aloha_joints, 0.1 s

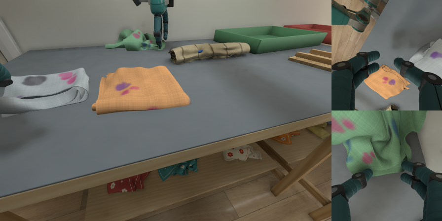R joints 115 36 -90 46 90 -72 60, 725 -152 26, 23 -9 -97, 89 -39 24, 48, tips 0 -33 145, 12 32 147, -12 32 146. L joints 164 63 -140 139 -60 31 105, 326 106 84, -9 -26 -96, 80 55 -23, 24, tips 0 21 146, 12 -20 147, -12 -20 146. Torso joints 375. Base. Head -15 38. Camera 177 -22 130, 76 -21 -61, -26 -97 0
[2.856, 1.104, -2.448, 2.430, -1.039, 0.537, 1.839, 0.19, 0.000, 0.021, 0.146, 0.012, -0.020, 0.147, -0.012, -0.020, 0.146, 2.006, 0.631, -1.574, 0.804, 1.570, -1.265, 1.055, 0.38, 0.000, -0.033, 0.145, 0.012, 0.032, 0.147, -0.012, 0.032, 0.146, 0.375, 0.000, 0.000, 0.000, -0.264, 0.663]

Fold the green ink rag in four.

[2.856, 1.103, -2.447, 2.429, -1.037, 0.537, 1.839, 0.19, 0.000, 0.021, 0.146, 0.012, -0.021, 0.147, -0.012, -0.020, 0.146, 1.997, 0.656, -1.567, 0.848, 1.569, -1.256, 1.019, 0.38, 0.000, -0.033, 0.145, 0.012, 0.033, 0.147, -0.012, 0.032, 0.146, 0.375, 0.000, 0.000, 0.000, -0.264, 0.662]
